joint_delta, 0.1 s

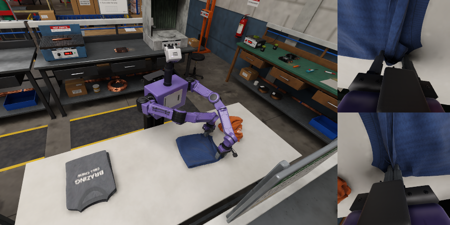R joints 100 -15 64 69 -46 -83 122, 431 147 851, -1 -3 -100, -34 -94 4, 6. L joints 97 3 48 44 111 78 -15, 636 72 838, -3 -9 -100, 37 92 -10, 52. Torso joints 728. Base. Camera 847 -749 1909, -53 52 -67, 66 75 7

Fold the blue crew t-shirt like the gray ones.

R499500500498500500499501 L497496497495498500501500 B500500500
